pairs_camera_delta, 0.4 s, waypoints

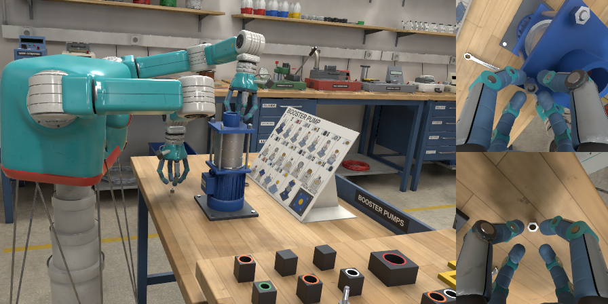R -177 91 1312, -7 96 27, -38 -27 88, 28, tips 0 -21 123, 20 0 123, 0 21 123, -20 0 123. L 33 -107 1214, -15 98 10, 17 13 -98, 22, tips 0 17 123, 17 0 123, 0 -18 123, -18 0 123. Base. Camera 498, 7 -96 -27

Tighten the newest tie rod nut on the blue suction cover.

R: position x=+0 y=+0 z=+0 grip=+1 thumb thumb_x=+0 thumb_y=+0 thumb_z=+0 index index_x=+0 index_y=+0 index_z=+0 middle middle_x=+0 middle_y=-1 middle_z=+0 ring ring_x=+0 ring_y=+0 ring_z=+0 | L: position x=+1 y=+0 z=+1 rotation rx=+7.9 ry=-54.1 rz=-5.8 grip=-1 thumb thumb_x=+0 thumb_y=+0 thumb_z=+0 index index_x=-1 index_y=+0 index_z=+0 middle middle_x=+0 middle_y=+1 middle_z=+0 ring ring_x=+0 ring_y=+0 ring_z=+0 | base forward=+0 left=+0 turn_left=+0.0
